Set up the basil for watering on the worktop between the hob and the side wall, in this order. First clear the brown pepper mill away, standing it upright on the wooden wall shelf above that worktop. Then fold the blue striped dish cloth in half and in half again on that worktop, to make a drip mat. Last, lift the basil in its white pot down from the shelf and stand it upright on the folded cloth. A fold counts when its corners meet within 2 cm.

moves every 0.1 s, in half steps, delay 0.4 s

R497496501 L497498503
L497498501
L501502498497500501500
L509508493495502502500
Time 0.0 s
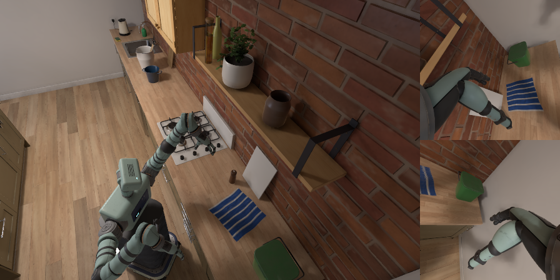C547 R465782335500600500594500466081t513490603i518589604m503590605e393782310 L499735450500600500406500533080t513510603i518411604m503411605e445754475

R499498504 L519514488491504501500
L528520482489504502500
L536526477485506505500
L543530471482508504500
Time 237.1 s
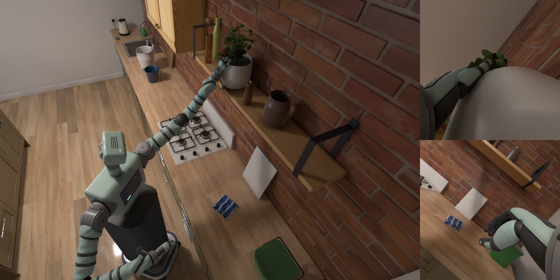C547 R457824357537583541572446543014t513526605i518553605m503553605e356820307 L536661566584471546525596516000t555420567i519461552m504462553e459747525

L473460481503500499500
L471464481
L471470481504500495500
L476478485i500496495
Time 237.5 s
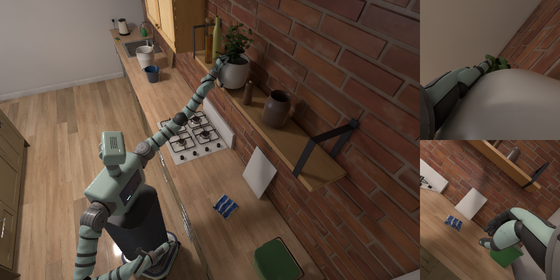C547 R457824357537583541572446543014t513526605i518553605m503553605e356820307 L533657564584469546525595517000t555420567i519463552m504465553e458746526

hold
hold
hold
L475486482504502495500
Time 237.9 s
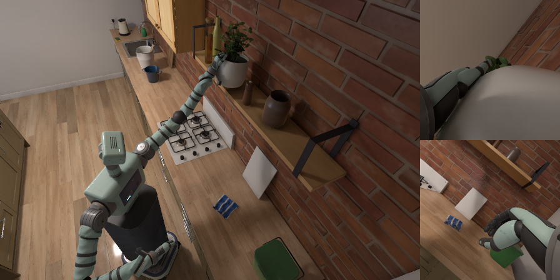C547 R457824357537583541572446543014t513526605i518553605m503553605e356820307 L530652562584470546524595518000t555419567i519464552m504467553e456743525

L461484473
L447484465505504493500
L435484461
L434484461505504493500
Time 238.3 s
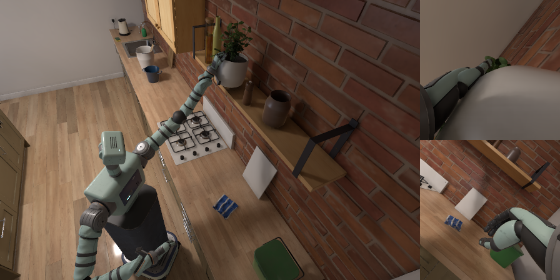C547 R457824357537583541572446543014t513526605i518553605m503553605e356820307 L530652562584470545524595518000t555419567i519465552m504467553e456744527

L436482459505506491500
L441484457505508491500
L447486453505510491500
L450488443505512491500
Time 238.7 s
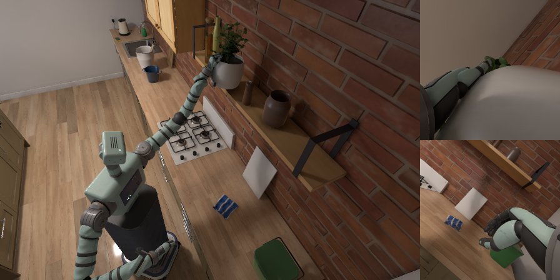C547 R457824357537583541572446543014t513526605i518553605m503553605e356820307 L520652556585470543524595518000t555419567i519465552m504467553e455752532

L452490433507516492500
L453490425507520492500
L454492417505524491500
L460496413505526491500
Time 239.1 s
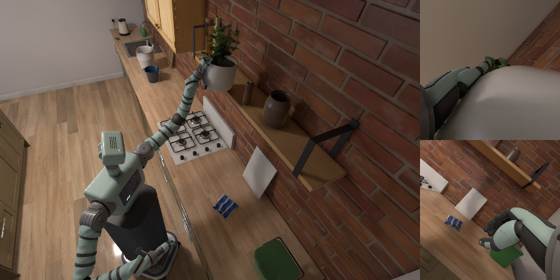C547 R457824357538583541572446543014t513526605i518553605m503553605e356820307 L510652548587469539526595517000t555419567i519465552m504467553e454756535

L468502414505528491500
L478510415505532491500
L490518417505534491500
L502528420503534492500
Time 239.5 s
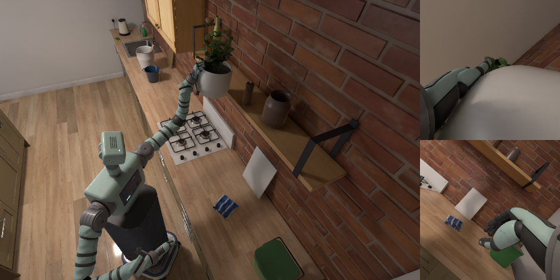C547 R457824357537583541572446543014t513526605i518553605m503553605e356820307 L501654530592467523530594515000t555419567i519465552m504467553e455760536

L510536421501534492500
L516540423501536492500
L521544425500536494500
L522548429500534494500
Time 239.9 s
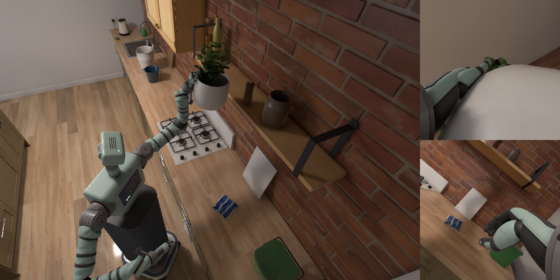C547 R457824357538583541572446543014t513526605i518553605m503553605e357820307 L498658513594466504534594510000t554419567i519465552m504467553e458764534

L520552433500530494500
L519556437500528494500
L518560440500524494500
L516568446500518496500
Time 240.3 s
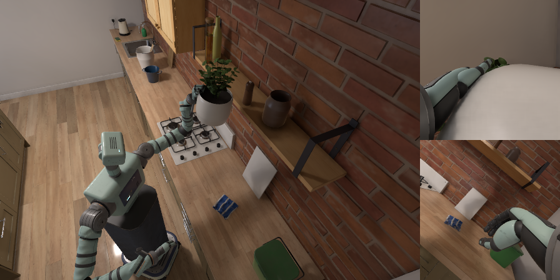C547 R457824357537583541572446543014t513526605i518553605m503553605e357820307 L503670496591465479536593500000t554419567i519465552m504467553e465776528

L514576450500516496500
L513582454498512495500
L511584459498506495500
L509586463
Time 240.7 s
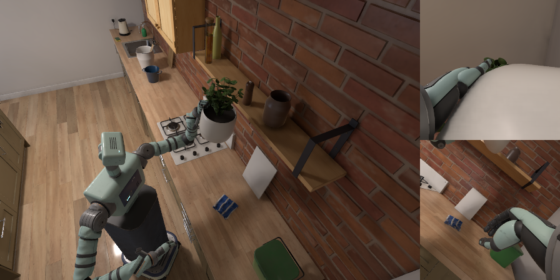C547 R457824357537583541572446543014t513526605i518553605m503553605e357820307 L509686482585465460536593493000t554419567i519465552m504467554e468790522

L509586465
L508588467
L508588467
L508588467498502495500
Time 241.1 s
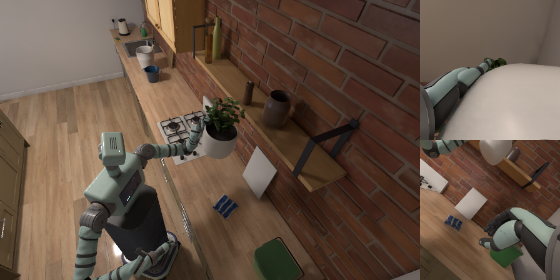C547 R457824357537583541572446543014t513526605i518553605m503553605e357820307 L513707472581465453534593490000t554419567i519465552m504468554e466809515

L508588467
L508588467
L508588467
L509588469
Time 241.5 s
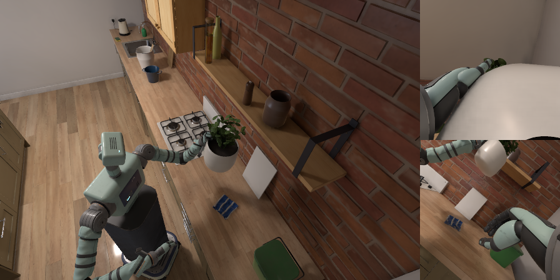C547 R457824357537583541572446543014t513526605i518553605m503553605e357820307 L516730465581465453535593491000t554419567i519465552m504468554e457827508

L510586474499498497500
L511586476
L513584481499498497500
L516582487500498500500
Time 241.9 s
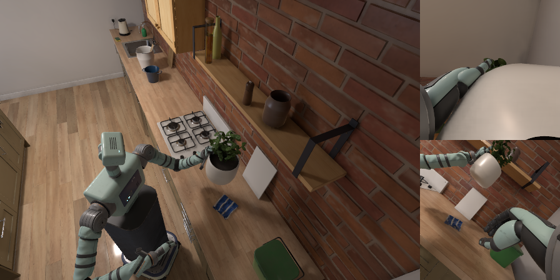C547 R457824356537583541572446543014t513526605i518553605m503553605e357820307 L520756458581465453535593490000t554419567i519465552m504468554e444842501

L517580489501498503500
L518576492501496503500
L518576496501494503500
L520576497501494503500
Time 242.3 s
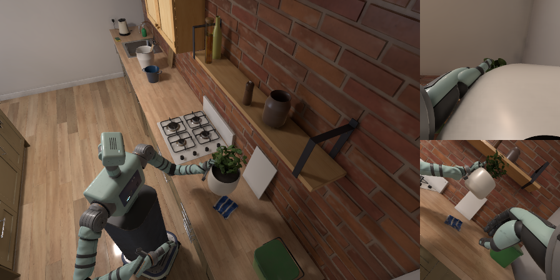C547 R457824356537583541572446543014t513526605i518553605m503553605e357820307 L524778454582467454534594492000t554419567i519465552m504468554e436848497

L522576498503494503500
L522576499502494505500
L520576499502494505500
L520576499502494505500
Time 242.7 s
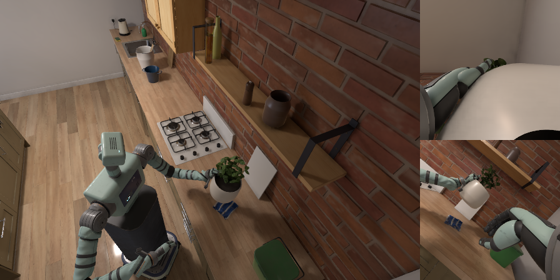C547 R457824356537583541572446543014t513526605i518553605m503553605e357820307 L529797453585471456530595495000t554419567i519465552m504468554e433849496

L520572499502494505500
L517562500502494505500
L513548500502494505500
L509532499
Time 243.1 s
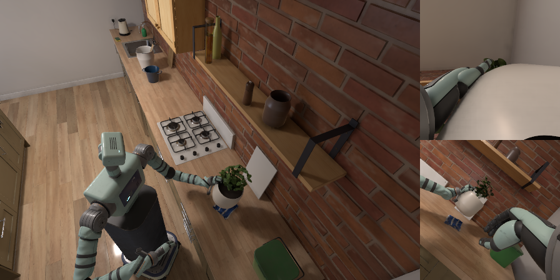C547 R457824356537583541572446543014t513526605i518553605m503553605e357820307 L536820453588476459526597499000t554419567i519465552m504468554e435849492

L504516500502498501500
L500498500
hold
hold
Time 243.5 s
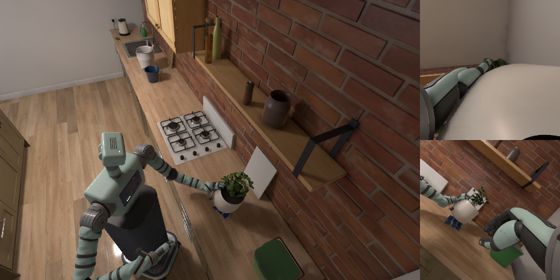C547 R457824356537583541572446543014t513526605i518553605m503553605e356820307 L541837453591481462522598502000t554419567i519465552m504468554e440847488

hold
L492494497
L492504499
L492510499
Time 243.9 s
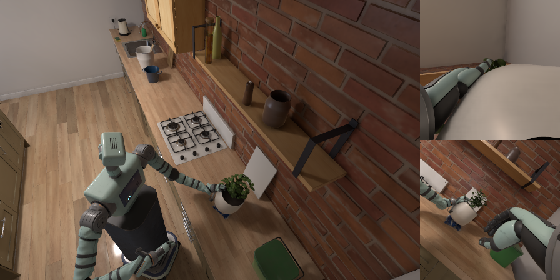C547 R457824356537583541572446543014t513526605i518553605m503553605e356820307 L543840453591482462521598503000t554419567i519465552m504468553e441846488

L492508499500500500500
L487506500499500502500
L484504498500500504500
L480508497502498507500i501496495
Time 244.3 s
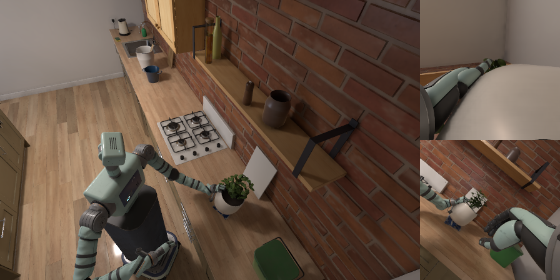C547 R457824356537583541572446543014t513526605i518553605m503553605e356820307 L542842453591482463521598503000t554419567i519465552m504468553e442846487

L480510497503498510500m500495494
L482512498504498512500
L482512498503498514500
L483514500505498515500m500496495
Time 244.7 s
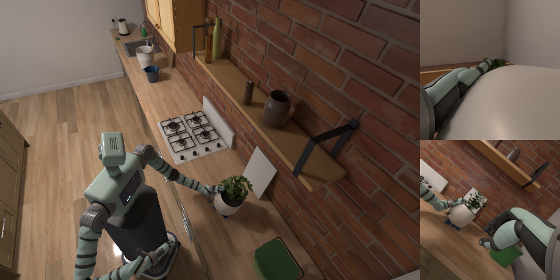C547 R457824356537583541572446543014t513526605i518553605m503553605e356820307 L541846453591484462518598503000t554419567i519465551m504467552e441846487

L483514500505500515500
L484518498503500514500
L486518497503498514500
L488516498504498512500
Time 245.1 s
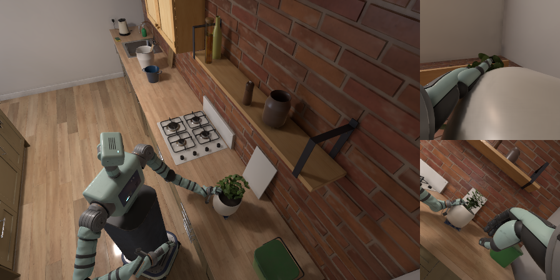C547 R457824356538583541572446543014t513526605i518553605m503553605e357820307 L537849452593491464511599504000t555419567i519464550m504465550e435850488

L492512499503498510500m500498496
L496508500
hold
L501500503503500503500
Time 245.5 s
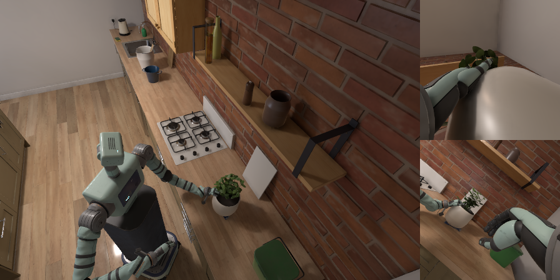C547 R456824356538583541572446543014t513526605i518553605m503553605e357820307 L533854451593501464501600505000t555419567i519463549m504464549e429852488

R499496504
hold
L503502503t500501501m500498497
L503500503i500499503m500499504
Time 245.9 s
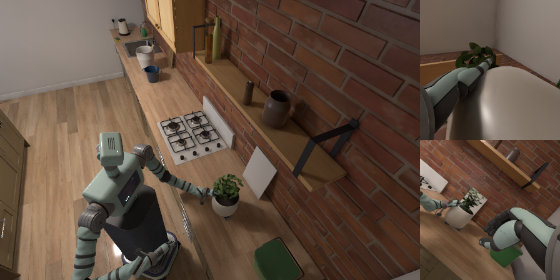C547 R456824356538583542572446543014t513526605i518553605m503553605e357821307 L532856451593504464498600506000t556420566i519463549m504464548e426853488

Li500495517m500494518
L503498503t500501501i500487526m500486528
Lt499500500m500485527
Lt498499500
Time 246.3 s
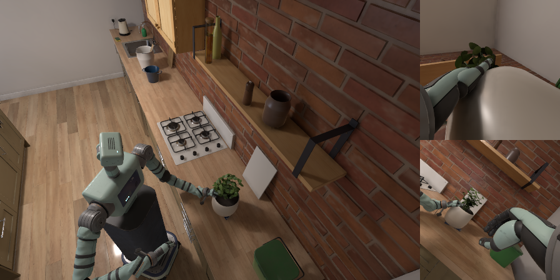C547 R456824356538583542572446543014t513526605i518553605m503553605e357820307 L532856451593504464498600507000t556420566i519463549m504464548e426853489

Lt498499500i500494505m500493507
Lm500494505
Lt499500500m500494505
Lm500494504
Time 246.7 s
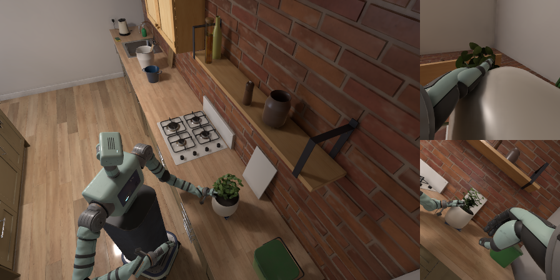C547 R456824356538583541572446543014t513526605i518553605m503553605e357820307 L532856451593505464497600507000t555420567i519452575m504452577e426853489

hold
Lt500500501m500495502
Lt500500501
hold
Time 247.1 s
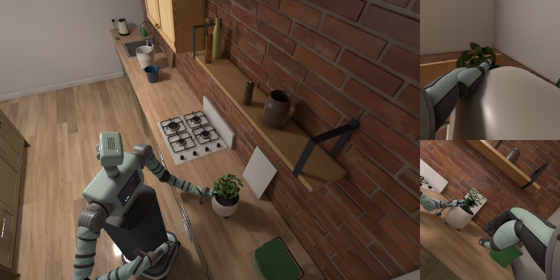C547 R456824356538583541572446543014t513526605i518553605m503553605e357820307 L532856451593505465497600507000t553419566i519449577m504448581e426853489

hold
L506488500
L504476500m500497501
L497472503m500498501
L487474506t501500500
L472482511m500498501
L460490517m500499501
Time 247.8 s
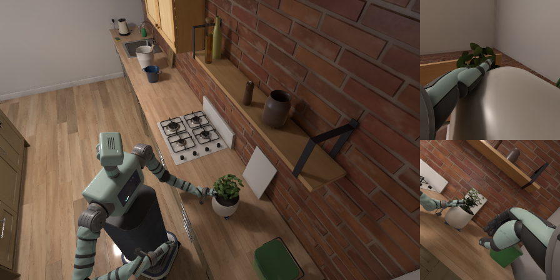C547 R456824356538583541572446543014t513526605i518553605m503553605e357820307 L532855451593505465498600507000t554419567i519449577m504446582e426853489

L454492519
L454496521t501501500
L452496525m500501499
L454492528t500500499m500502499
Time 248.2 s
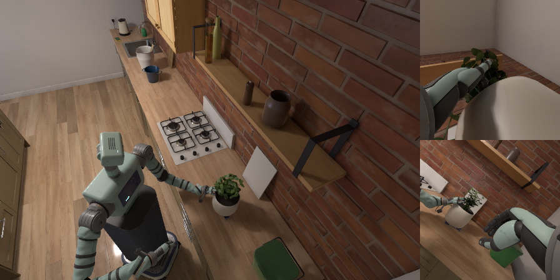C547 R456824356538583542572446543014t513526605i518553605m503553605e357820307 L529851452593505465497600507000t554419567i519449577m504446581e421855491

L452488538
L449482547t499500500
L449478552
L450476554
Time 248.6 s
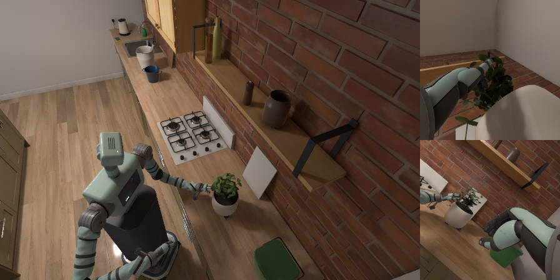C547 R456824356538583542572446543014t513526605i518553605m503553605e357820307 L519849457593506464497600507000t555420567i519449577m504446582e410856495

L453478553
L457480548
L467482539
L475486527
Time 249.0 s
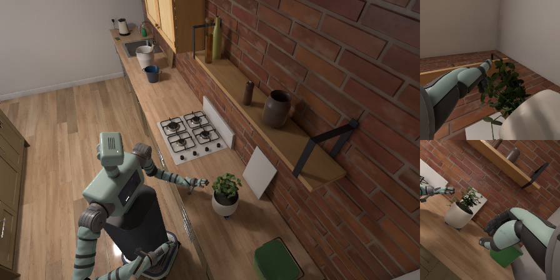C547 R456824356538583542572446543014t513526605i518553605m503553605e357820307 L508846466593506464496600508000t554420567i519449577m504448581e398856503

L488492515
hold
hold
hold
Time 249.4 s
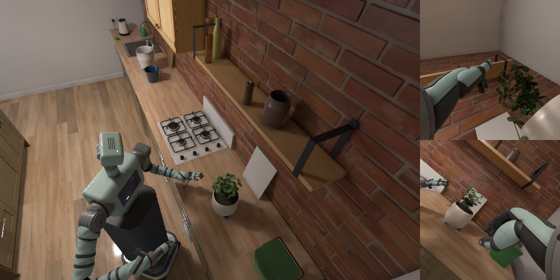C547 R456824356538583541572446543014t513526605i518553605m503553605e357820307 L499842476593506464496600508000t554420567i519449577m504448581e388853511

hold
hold
hold
L501498503
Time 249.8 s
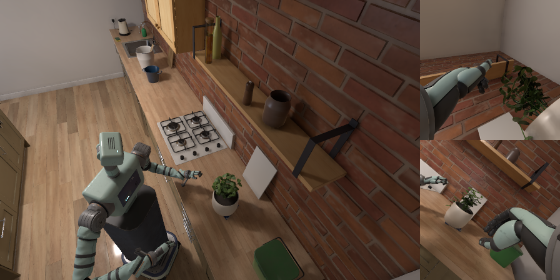C547 R456824356538583541572446543014t513526605i518553605m503553605e357820307 L497841478593506464497600507000t554420567i519449577m504448581e387852512

hold
L502498501
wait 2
R510504508500502500500
R522512516
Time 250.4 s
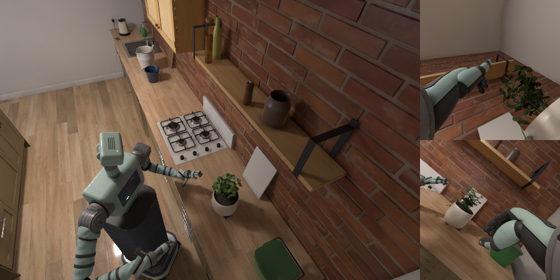C547 R456824356538583541572446543014t513526605i518553605m503553605e357820307 L497842478593506464497600507000t554420567i519449577m504448581e387852512

R535522528500502500500
R546530536500504500500
R557536542500506500500
R564540547500506500500
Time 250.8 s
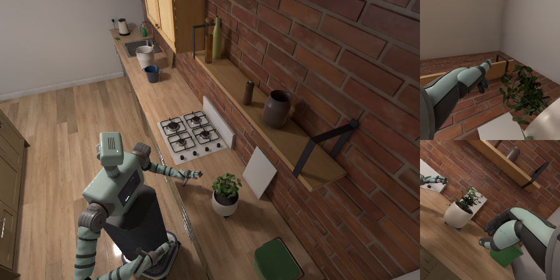C547 R458825357538583541573446542014t513526605i518553605m503553605e358821307 L498841478593505464497600507000t554420567i519449577m504448581e387852512

R565542549500506500500e560548552 L499498502
R566544548498506499500
R564544547498506499500
R564544547501508498500
